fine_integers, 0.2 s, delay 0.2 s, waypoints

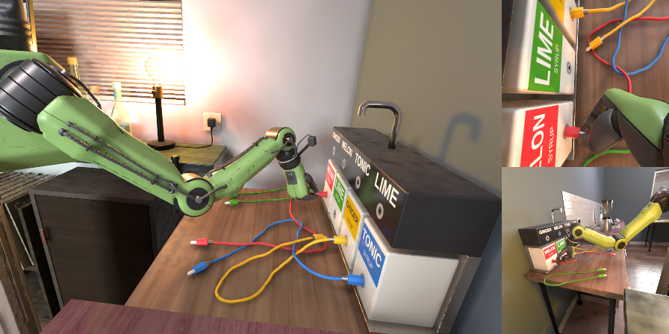R 696 -335 51, 87 -2 -50, -47 -37 -80, 0, tips 14 39 123, 16 56 127, 7 45 63, -10 42 56. Base. Camera 65 -766 393, 60 72 -34, 78 -63 5
69628,-33496,5115,-19170,13266,-11268,0,1377,3944,12333,1581,5636,12652,666,4506,6324,-1037,4229,5610,0,0,0

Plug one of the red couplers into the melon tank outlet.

69732,-33805,5271,-19065,13143,-11506,0,1887,6641,11049,2314,2241,10925,665,4510,6317,-1029,4185,5647,-4,-1,5
